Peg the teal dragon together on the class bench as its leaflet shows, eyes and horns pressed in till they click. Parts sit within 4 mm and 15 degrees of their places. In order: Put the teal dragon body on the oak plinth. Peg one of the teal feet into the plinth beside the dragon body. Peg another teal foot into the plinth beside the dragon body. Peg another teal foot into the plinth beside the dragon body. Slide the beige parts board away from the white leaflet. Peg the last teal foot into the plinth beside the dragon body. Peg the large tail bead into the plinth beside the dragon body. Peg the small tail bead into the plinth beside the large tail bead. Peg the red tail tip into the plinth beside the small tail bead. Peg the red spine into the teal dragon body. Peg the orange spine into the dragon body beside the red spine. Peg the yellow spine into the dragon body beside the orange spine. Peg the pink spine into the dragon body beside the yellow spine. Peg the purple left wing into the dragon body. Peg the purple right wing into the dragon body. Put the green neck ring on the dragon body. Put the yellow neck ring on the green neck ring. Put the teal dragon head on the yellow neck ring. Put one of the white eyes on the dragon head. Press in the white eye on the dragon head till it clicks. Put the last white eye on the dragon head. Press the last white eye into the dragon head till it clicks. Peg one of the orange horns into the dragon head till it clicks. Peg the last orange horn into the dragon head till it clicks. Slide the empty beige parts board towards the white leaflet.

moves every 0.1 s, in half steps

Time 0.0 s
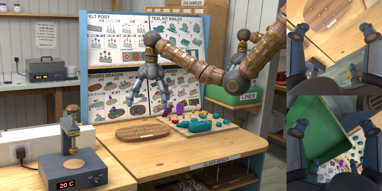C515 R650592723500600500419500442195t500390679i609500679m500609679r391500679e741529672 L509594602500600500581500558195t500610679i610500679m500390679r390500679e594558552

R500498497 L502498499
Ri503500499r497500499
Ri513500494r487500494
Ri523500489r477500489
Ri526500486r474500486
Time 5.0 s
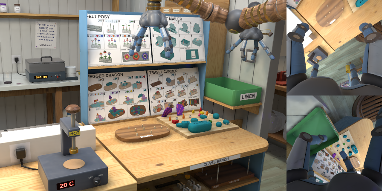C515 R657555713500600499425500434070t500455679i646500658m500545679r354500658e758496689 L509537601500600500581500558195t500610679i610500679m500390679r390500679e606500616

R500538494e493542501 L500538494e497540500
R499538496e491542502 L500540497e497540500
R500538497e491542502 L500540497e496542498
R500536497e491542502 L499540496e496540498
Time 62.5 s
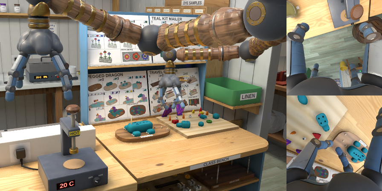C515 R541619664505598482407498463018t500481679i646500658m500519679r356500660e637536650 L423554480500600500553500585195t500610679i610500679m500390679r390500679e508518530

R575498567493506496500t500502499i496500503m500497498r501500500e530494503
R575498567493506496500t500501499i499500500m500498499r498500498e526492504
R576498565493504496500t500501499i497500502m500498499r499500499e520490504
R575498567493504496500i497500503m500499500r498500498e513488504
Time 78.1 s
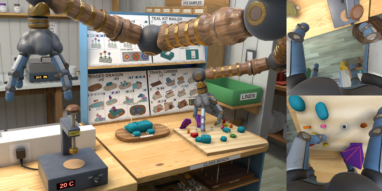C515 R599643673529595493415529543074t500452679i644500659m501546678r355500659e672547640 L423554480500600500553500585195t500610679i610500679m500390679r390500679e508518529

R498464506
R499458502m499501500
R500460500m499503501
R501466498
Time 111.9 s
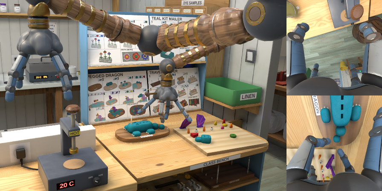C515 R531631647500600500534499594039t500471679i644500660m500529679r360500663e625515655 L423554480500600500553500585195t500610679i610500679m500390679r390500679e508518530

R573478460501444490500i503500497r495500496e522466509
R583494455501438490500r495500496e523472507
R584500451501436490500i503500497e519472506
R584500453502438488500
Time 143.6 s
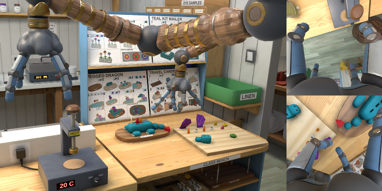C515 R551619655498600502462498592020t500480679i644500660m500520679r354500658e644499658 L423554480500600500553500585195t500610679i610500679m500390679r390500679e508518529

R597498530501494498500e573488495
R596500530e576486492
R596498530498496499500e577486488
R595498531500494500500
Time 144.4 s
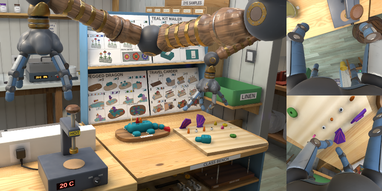C515 R593624669499600501454498589020t500480679i644500660m500520679r354500658e680495652 L423554480500600500553500585195t500610679i610500679m500390679r390500679e507518529

R571540522501496498500
R557536518501496498500
R545528512
R531518508500498500500
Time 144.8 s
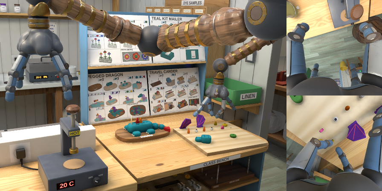C515 R606632674499600501452499588020t500480679i644500660m500520679r354500658e687498649 L423554480500600500553500585195t500610679i610500679m500390679r390500679e507519529

R518508503
hold
hold
hold
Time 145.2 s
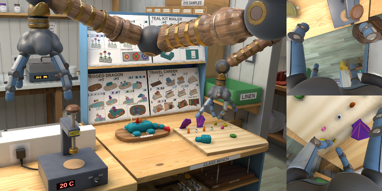C515 R608634675499600501451499587020t500480679i644500660m500520679r354500658e688499648 L423554480500600500553500585195t500610679i610500679m500390679r390500679e507518529

hold
hold
hold
R499512497
R498528499
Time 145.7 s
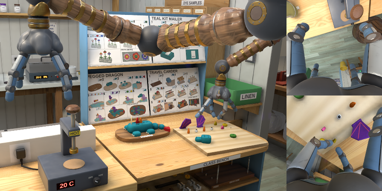C515 R608635675499600501451499587020t500480679i644500660m500520679r354500658e688500648 L423554480500600500553500585195t500610679i610500679m500390679r390500679e507518529

R498536499
R500534500501500498500t500503500i502500498m500496500e479528506
R501528498t500506500m500494500e479522506
R501520498m500493500e486516504
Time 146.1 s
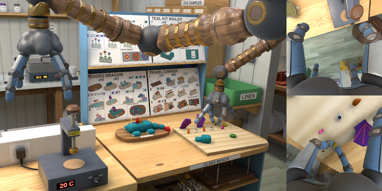C515 R608642675500600500451500587017t500482679i643500660m500519680r354500658e685506649 L423554480500600500553500585195t500610679i610500679m500390679r390500679e507518529

R501510496t500506500m500493499
Rt500506500m500493499
Rt500502499m500498499
Rt500502498i502500498m500496497r502500502
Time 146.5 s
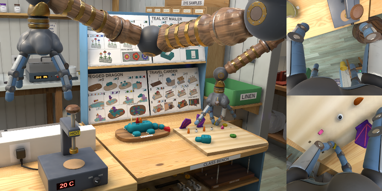C515 R608644675500600501451499587006t500487680i643500661m500513680r354500658e685507649 L423554480500600500553500585195t500610679i610500679m500390679r390500679e507519529

Ri500500499r505500504
Ri499500500r506500505
Rr506500505
hold
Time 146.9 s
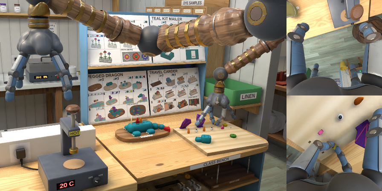C515 R608644675500600501451499587006t500487679i637500665m501512679r360500662e685507649 L423554480500600500553500585195t500610679i610500679m500390679r390500679e507519529

R501494498i504500497m499497499r503500503
R501478498
R497458497
R482444490i502500498m500496498r499500499
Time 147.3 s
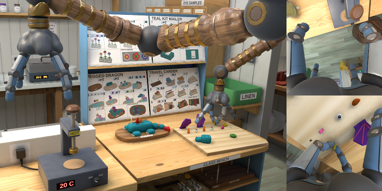C515 R608640675500600501451499587006t500487679i640500663m500513679r362500665e686504649 L423554480500600500553500585195t500610679i610500679m500390679r390500679e507519529

R461438484e475466513
R441438475e459468519
R425442471i498500501r501500500e450478520
R417450470i496500503r502500501e441484522
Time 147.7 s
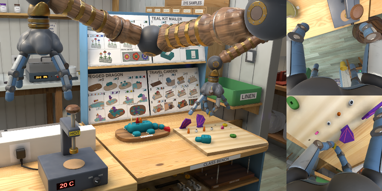C515 R595627671500600501451499587006t500487679i640500663m500512679r361500664e680496652 L423554480500600500553500585195t500610679i610500679m500390679r390500679e507518529

R413460469e435490522
R412472466e431500520
R410482466e423512520 Le501492503
R408492465e417520516
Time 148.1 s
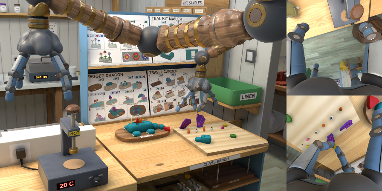C515 R576621664500600501451499587006t500487679i636500665m500512679r363500665e665495656 L423554480500600500553500585195t500610679i610500679m500390679r390500679e507518529

R406496465e410520514
R407500463e411524510
R406496465499500502500e412518506
R406496465
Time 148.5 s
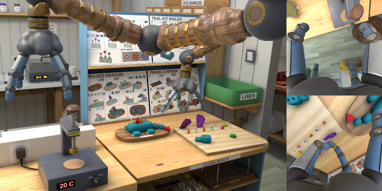C515 R557620658500600501452500587006t500487679i636500665m500512679r363500665e646499658 L423554480500600500553500585195t500610679i610500679m500390679r390500679e508518530

R406498465
R406498465
R406496465e407518490
R409498463e406516486
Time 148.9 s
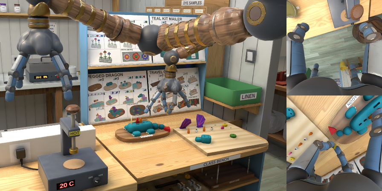C515 R533620650500600500452500588006t500487679i636500665m500512679r363500665e627503657 L423554480500600500553500585195t500610679i610500679m500390679r390500679e508518530

R408496465e405516481
R408498465e405518477
R412502466
R423508470
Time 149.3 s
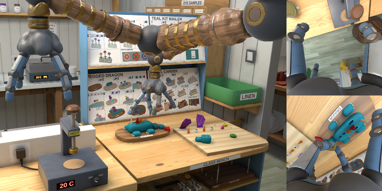C515 R513621643500600500452500587006t500487679i636500665m500512679r363500665e607506653 L423554480500600500553500585195t500610679i610500679m500390679r390500679e508518530

R439514475
R463522484
R486524491
R499514497e486512491
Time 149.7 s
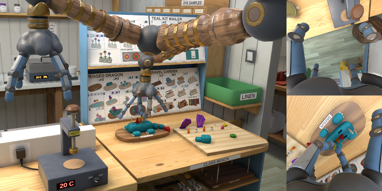C515 R503626639500600500452500587006t500487679i636500665m500512679r363500665e599511649 L423554480500600500553500585195t500610679i610500679m500390679r390500679e508518530

Re489504495
hold
hold
R501498498
hold
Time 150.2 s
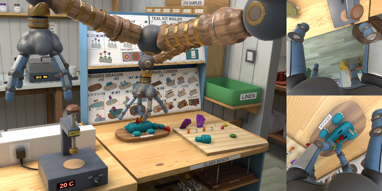C515 R503626639500600500451500587006t500487679i636500665m500512679r363500665e598511649 L423554480500600500553500585195t500610679i610500679m500390679r390500679e508518530

hold
hold
R501502496502500501500
R499506496504498499500
R501506496
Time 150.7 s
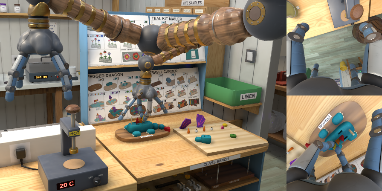C515 R503627639500600502451498587006t500487679i636500665m500512679r363500665e598511648 L423554480500600500553500585195t500610679i610500679m500390679r390500679e508518530

R501506498502500501500
R503506499
R503504499
hold
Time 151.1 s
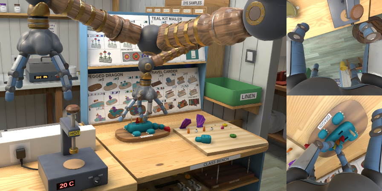C515 R503629639499600502451498587006t500487679i636500665m500512679r363500665e598512648 L423554480500600500553500585195t500610679i610500679m500390679r390500679e508518530

R501498496
hold
hold
hold
R501504498
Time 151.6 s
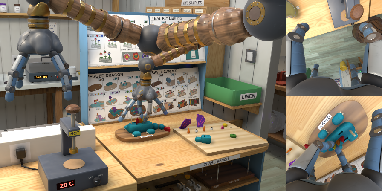C515 R503629639499600502451498587006t500487679i636500665m500512679r363500665e598512648 L423554480500600500553500585195t500610679i610500679m500390679r390500679e508518530

R501508498
R501508498
hold
R501500496
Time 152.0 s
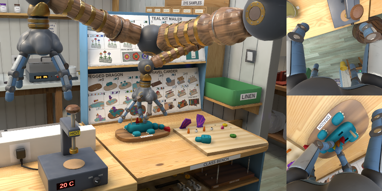C515 R503631639500600502451498587006t500487679i636500665m500512679r363500665e597514648 L423554480500600500553500585195t500610679i610500679m500390679r390500679e508518530

hold
hold
hold
hold
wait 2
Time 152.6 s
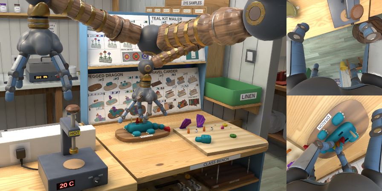C515 R503631639499600502451498587006t500487679i636500665m500512679r363500665e597514648 L423554480500600500553500585195t500610679i610500679m500390679r390500679e508518530

Rt500501499m500498499
R503500499t500501500m500499500
Rt500499500m500501500
Rt500498500m500502500
